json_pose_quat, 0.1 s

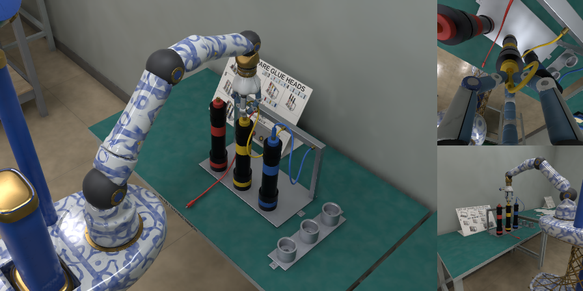R 612 53 1075, -1 -1 -100, 9 -100 1, 9, tips 0 -14 147, 9 7 146, -11 6 146. Base. Camera -321 -867 2132, 49 55 -68, 74 -67 0
{"arm": {"position": [0.612, 0.053, 1.075], "rotation": [0.003, 0.999, 0.044, -0.005], "gripper": 0.009, "thumb": [0.000, -0.014, 0.147], "index": [0.009, 0.007, 0.146], "middle": [-0.011, 0.006, 0.146]}, "base": [0.000, 0.000, 0.000]}

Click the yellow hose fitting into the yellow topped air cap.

{"arm": {"position": [0.612, 0.053, 1.080], "rotation": [0.003, 0.999, 0.044, -0.004], "gripper": 0.030, "thumb": [0.000, -0.025, 0.146], "index": [0.021, 0.012, 0.146], "middle": [-0.022, 0.013, 0.146]}}
